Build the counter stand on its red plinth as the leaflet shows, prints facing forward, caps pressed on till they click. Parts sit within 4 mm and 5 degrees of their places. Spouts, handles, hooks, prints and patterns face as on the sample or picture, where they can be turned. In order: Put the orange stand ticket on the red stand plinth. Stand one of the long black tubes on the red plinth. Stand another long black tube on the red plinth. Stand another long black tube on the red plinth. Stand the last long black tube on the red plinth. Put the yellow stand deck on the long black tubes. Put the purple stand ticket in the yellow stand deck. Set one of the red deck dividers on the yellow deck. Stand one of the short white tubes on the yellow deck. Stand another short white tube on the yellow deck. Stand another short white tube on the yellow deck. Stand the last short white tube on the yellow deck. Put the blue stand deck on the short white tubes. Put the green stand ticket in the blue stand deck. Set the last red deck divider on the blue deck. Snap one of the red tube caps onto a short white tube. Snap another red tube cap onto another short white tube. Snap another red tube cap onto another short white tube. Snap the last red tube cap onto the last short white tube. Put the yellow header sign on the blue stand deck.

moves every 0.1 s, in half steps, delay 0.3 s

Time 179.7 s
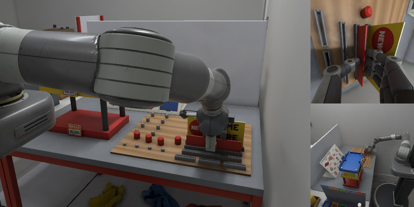C519 R546605465517584552527445579014t500481676i530517678m500517678r470517678e490517346

Rt500505500r500496500
Ri500495500m500494500r500496500
Rt500505500i500495500m500494500r500496500
Rt500499500i500495500m500494499r500496500
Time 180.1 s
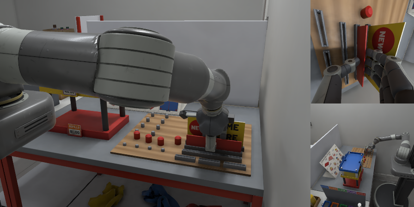C519 R546605465517584552527445579008t500483676i530514678m500514678r470515678e490517346

Rt500499500i500500499m500499499r500495500
Rt500503499i500499499m500498499r500500499
Rt500508497i500498499m500497499r500500499
Rt500511496i500496499m500495498r500499499
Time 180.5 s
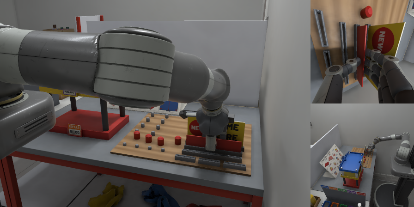C519 R546605465517584552527445579004t500483676i530511678m500510678r470511678e490517346

Ri500495498r500497499
R500496500
R499482497
R499464497m500495498e493482489
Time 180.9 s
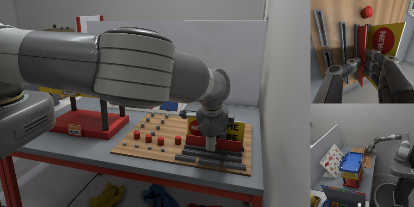C519 R546605465517584552527446579002t500485676i530511678m500511678r470512678e490517346

R494446498e492470491
R485434499498500499500e492462491
R466424508496496499500r500497499
R446422518495490496500
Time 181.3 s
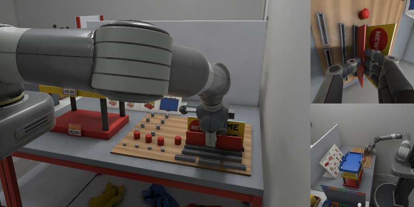C519 R545598464517584552527445579000t500487675i530510677m500510678r470511677e489513345

R432428526491484495500
R427430528489480494500e495440515
R426434532487474494500e497444522
R427434535485470493500e499438534
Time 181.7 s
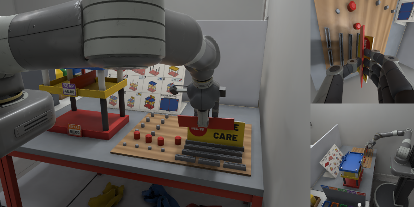C519 R534581468516585549520448583000t500487675i530510677m500510678r470511677e487499345

R426436539485470493500e501438540
R425436540485468493500e502442545
R426438539485468495500e500446544
R426438539487468496500e499450548
